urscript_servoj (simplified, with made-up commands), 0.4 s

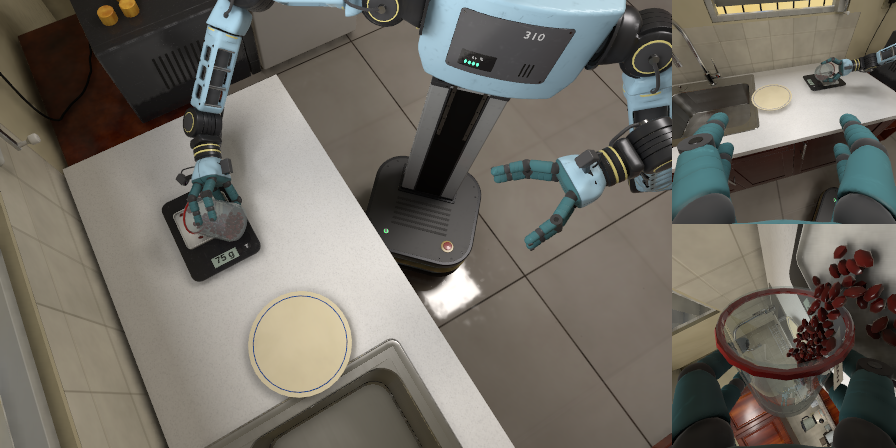R joints 11 88 -54 80 -144 -45 66, 503 -487 991, 87 45 -22, -37 28 -89, 71, tips 19 -42 131, 19 45 131, -19 45 131, -19 -44 131. L joints 19 32 -6 144 -113 80 -94, 412 71 1199, 48 -75 -44, -85 -52 -5, 112, tips 19 66 131, 19 -66 131, -19 -66 131, -19 66 131. Torso joints 781. Camera 790 -138 1895, -35 -10 -93, -27 96 0
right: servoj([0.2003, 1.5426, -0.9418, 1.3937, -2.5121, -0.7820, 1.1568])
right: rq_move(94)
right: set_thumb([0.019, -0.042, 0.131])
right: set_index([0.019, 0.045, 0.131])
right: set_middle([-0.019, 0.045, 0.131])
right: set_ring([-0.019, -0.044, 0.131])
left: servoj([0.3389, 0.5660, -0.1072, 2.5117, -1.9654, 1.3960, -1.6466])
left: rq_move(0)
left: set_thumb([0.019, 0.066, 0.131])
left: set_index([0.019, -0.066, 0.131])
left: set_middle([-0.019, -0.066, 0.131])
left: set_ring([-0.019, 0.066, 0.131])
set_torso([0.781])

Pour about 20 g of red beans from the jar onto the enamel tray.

right: servoj([0.2347, 1.4581, -0.9299, 1.2568, -2.5918, -0.8815, 1.3295])
right: rq_move(128)
right: set_thumb([0.019, -0.024, 0.129])
right: set_index([0.019, 0.016, 0.127])
right: set_middle([-0.019, 0.015, 0.127])
right: set_ring([-0.019, -0.015, 0.127])
